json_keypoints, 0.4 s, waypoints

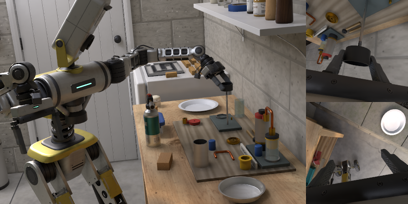R 339 -360 316, 22 -1 -97, -9 -100 -1, 110. L 319 668 223, 72 -3 -70, 4 100 0, 56. Base. Camera 1368 -1006 772, -64 71 -29, 75 65 -8
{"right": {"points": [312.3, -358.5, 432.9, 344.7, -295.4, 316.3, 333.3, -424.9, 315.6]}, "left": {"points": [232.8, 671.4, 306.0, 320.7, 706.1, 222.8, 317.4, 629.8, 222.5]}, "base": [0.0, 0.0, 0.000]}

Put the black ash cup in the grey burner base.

{"right": {"points": [312.4, -358.5, 432.8, 344.8, -295.5, 316.1, 333.4, -425.0, 315.5]}, "left": {"points": [231.8, 672.5, 294.6, 319.5, 703.4, 211.4, 316.6, 635.0, 211.2]}, "base": [0.0, 0.1, 0.000]}
